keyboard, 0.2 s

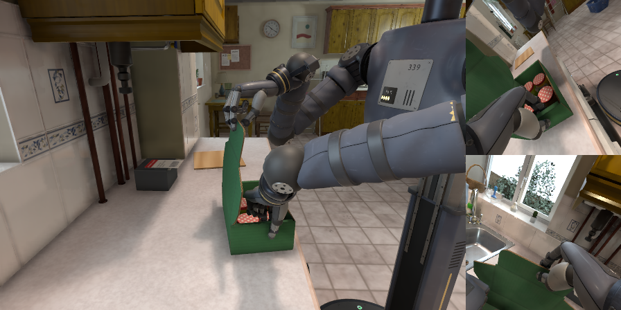R 9 135 598, -35 88 -32, -91 -40 -11, 0, tips 15 41 124, 20 53 125, 8 52 124, -10 41 57, -22 41 52. L 79 339 489, -1 100 6, 14 6 -99, 4, tips 14 -37 124, 20 -55 125, 6 -55 125, -10 -43 56, -22 -42 51. Base. Camera 1305, 0 32 95, 100 1 0

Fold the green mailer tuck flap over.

R> d21 f5 w3 j7 middle 0 -1 -1 ring -1 1 0 L> x4
